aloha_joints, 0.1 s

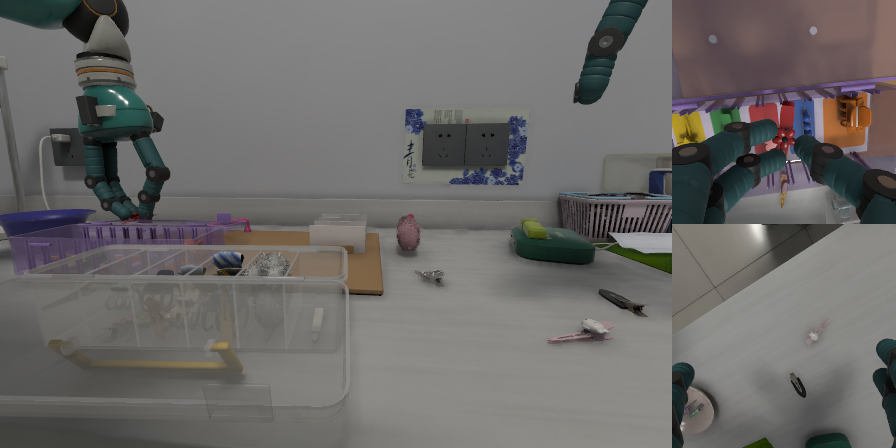R joints 137 52 -71 105 112 -98 -4, 438 -33 942, 0 0 -100, 0 100 0, 126, tips 0 -75 146, 12 74 147, -12 74 147. L joints 122 131 -94 114 -73 81 -59, 361 510 833, 6 -8 -100, 39 -92 10, 8, tips 0 16 145, 12 -13 147, -12 -5 146. Torso joints 306. Base. Head 34 10. Camera 163 53 885, 81 56 -17, 56 -83 0
[2.127, 2.285, -1.635, 1.990, -1.274, 1.412, -1.031, 0.06, 0.000, 0.016, 0.145, 0.012, -0.013, 0.147, -0.012, -0.005, 0.146, 2.393, 0.908, -1.248, 1.835, 1.960, -1.704, -0.067, 1.00, 0.000, -0.075, 0.146, 0.012, 0.074, 0.147, -0.012, 0.074, 0.147, 0.306, 0.000, 0.000, 0.000, 0.599, 0.174]

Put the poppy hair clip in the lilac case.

[2.107, 2.343, -1.632, 1.997, -1.257, 1.411, -0.966, 0.00, 0.000, 0.012, 0.144, 0.012, -0.008, 0.145, -0.012, -0.006, 0.146, 2.393, 0.907, -1.248, 1.835, 1.959, -1.704, -0.067, 1.00, 0.000, -0.075, 0.146, 0.012, 0.074, 0.147, -0.012, 0.074, 0.147, 0.306, 0.000, 0.000, 0.000, 0.599, 0.174]
